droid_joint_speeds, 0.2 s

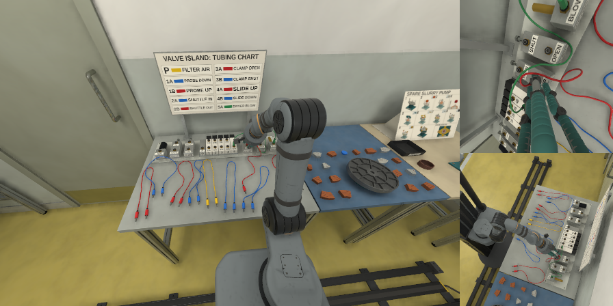R joints 7 -10 10 122 -10 14 35, 669 3 74, 58 1 -81, -39 -87 -29, 28. Torso joints 594. Base. Head -5 44. Camera 22 162 632, 72 -6 -69, -9 -100 0

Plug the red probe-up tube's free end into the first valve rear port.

[0.06, -0.10, -0.45, 0.07, -0.03, 0.43, -0.16, 0.78, 0.000, 0.000, 0.000, 0.00, 0.00, 0.00]
